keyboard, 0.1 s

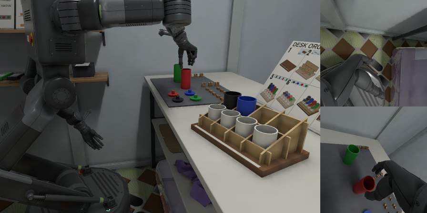R 136 194 1171, 5 100 5, 66 -7 75, 67, tips 15 6 124, 24 88 125, 6 88 125, -10 40 66, -21 39 59. L -375 682 1220, 81 48 -32, 22 -77 -60, 96, tips 15 12 123, 21 -106 124, 4 -106 125, -13 -107 122, -28 -104 102. Base. Camera 1091, 0 34 94, 100 1 0

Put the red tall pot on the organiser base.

R> s1
